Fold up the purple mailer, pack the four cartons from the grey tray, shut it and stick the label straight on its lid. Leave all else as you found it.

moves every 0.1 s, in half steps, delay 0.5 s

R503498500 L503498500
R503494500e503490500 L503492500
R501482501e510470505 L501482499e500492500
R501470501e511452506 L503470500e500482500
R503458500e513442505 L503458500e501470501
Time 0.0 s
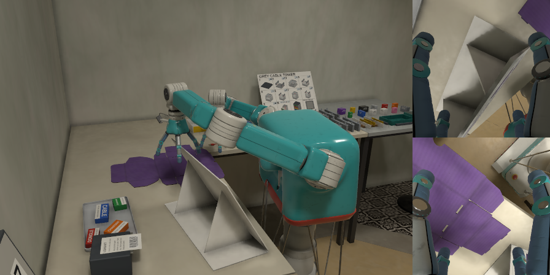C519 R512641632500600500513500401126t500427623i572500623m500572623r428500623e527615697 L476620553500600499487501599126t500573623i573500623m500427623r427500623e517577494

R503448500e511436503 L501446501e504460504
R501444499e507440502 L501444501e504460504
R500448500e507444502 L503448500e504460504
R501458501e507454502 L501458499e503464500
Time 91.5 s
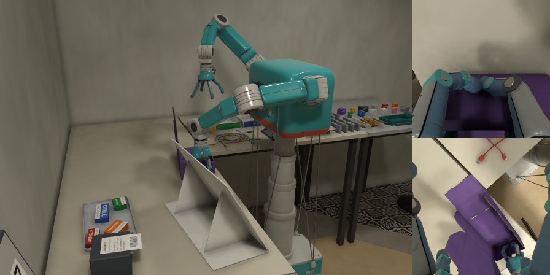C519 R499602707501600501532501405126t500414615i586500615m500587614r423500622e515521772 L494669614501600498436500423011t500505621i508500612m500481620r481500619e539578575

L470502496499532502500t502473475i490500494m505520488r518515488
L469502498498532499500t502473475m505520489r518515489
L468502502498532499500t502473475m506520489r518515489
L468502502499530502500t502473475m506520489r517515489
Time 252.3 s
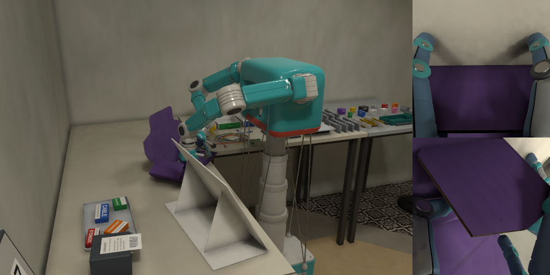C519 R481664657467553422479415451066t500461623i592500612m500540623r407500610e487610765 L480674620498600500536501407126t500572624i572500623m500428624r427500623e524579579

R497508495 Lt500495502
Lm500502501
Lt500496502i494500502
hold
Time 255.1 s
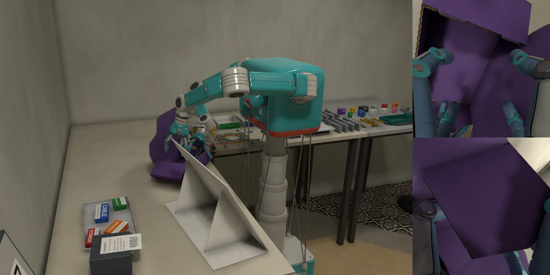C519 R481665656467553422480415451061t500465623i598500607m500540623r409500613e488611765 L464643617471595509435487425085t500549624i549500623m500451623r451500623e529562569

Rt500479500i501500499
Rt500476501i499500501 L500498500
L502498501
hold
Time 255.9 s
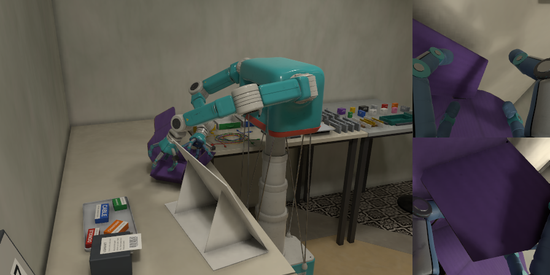C519 R481665655466552422480415452063t500463621i600500604m500540623r408500612e488611765 L453649597453586520461500408085t500549624i549500623m500451623r451500623e537572557

Rt500481502i501500499r503501503 L497538481505502491500e493530509
Rt500476500r502501502 L501528496505502497500
L510508515501500502500
Rt500492498i499500501 L517490528498498506500
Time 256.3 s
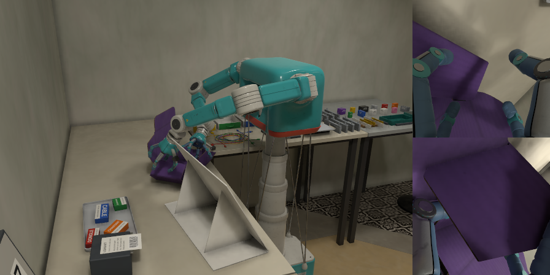C519 R481666656467553422479415451059t500467624i596500608m500540623r409500613e488611765 L453651595456588519463502407085t500549624i549500623m500451623r451500623e537574557

Rt500489497i498500501 L518484532496496507500
Rt500486496i497500502 L519486530494496507500
Rt500482497 L520488526496498505500
Rt500480500r504500503 L520492524499498504500
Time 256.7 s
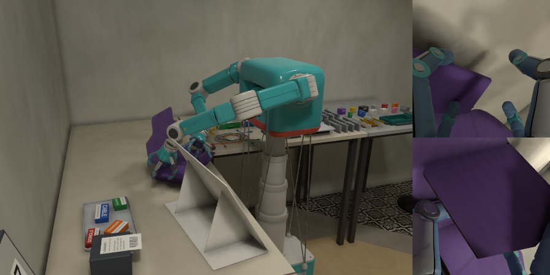C519 R481665655467553422479415451061t500465624i596500608m500540623r409500613e488611765 L454657594459588522462505408085t500549624i549500623m500451623r451500623e536578558

Rt500479503i501500499 L519496522501498504500
L515498521499502504500i501500500
L513500520497508503500
Ri499500500e502506499 L509504521494522500500e490486514
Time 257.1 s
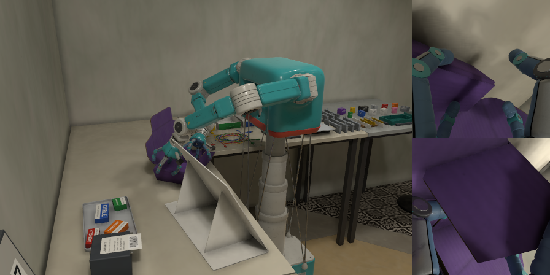C519 R481666655467553422480415451063t500464618i593500610m500540623r409500613e488611765 L458654601454587518464500407085t500549624i549500623m500450623r451500623e536571558

L504508522488544497500e483484524
Ri501500500 L500508523487558494500e485506517
Ri503500498 L502512521486562490500i501500500e488534513
L505516520483564487500e487546517
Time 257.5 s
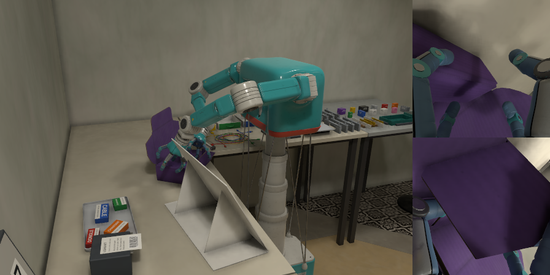C519 R481665656467553422479415451064t500462620i593500610m500540623r410500613e488611765 L461654605452586518462498408085t500549624i549500623m500450623r451500623e536571558

Ri499500501 L505520518484558481500e481542530
L506522514486548475500
L506514508491532479500
L503506503497514489500i499500500
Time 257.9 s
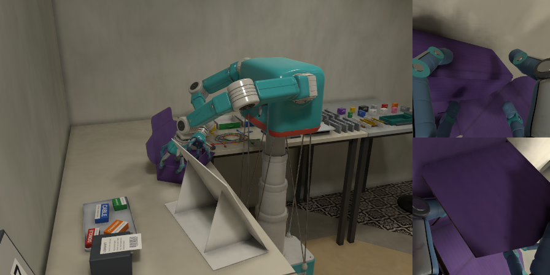C519 R481665656467553422479415451064t500462620i593500610m500540623r410500614e488611765 L462656610465590526429493430085t500549624i550500623m500450623r451500623e533572562

hold
hold
Lt500499499
R501508502
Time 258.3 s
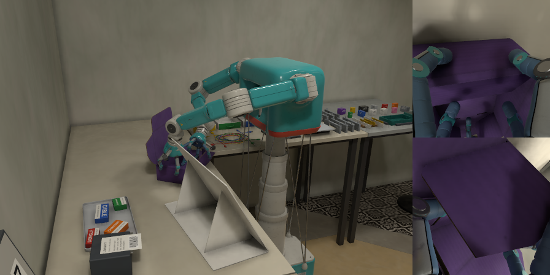C519 R481665656467553422479415451064t500462620i593500610m500540623r410500614e488611765 L464661613490596526409501460086t500550624i551500623m500450623r451500623e529580569

R501502502
R499500498501496498500
R495502488501490498500 Lt500499500
R494504486502488501500
R497508489r505500504 Lt500498501
